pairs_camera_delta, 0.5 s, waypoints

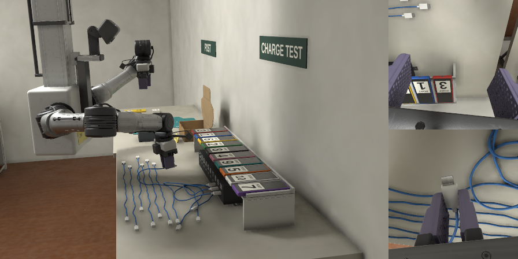R -103 137 1744, 13 95 29, 50 19 -85, 16. L -232 -210 2097, 3 97 23, 5 -23 97, 94. Base. Camera 613, -3 -97 -23

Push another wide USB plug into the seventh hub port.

R: position x=+72 y=+52 z=-55 rotation rx=+0.3 ry=+19.4 rz=+4.2 grip=-16 | L: position x=+0 y=+0 z=+0
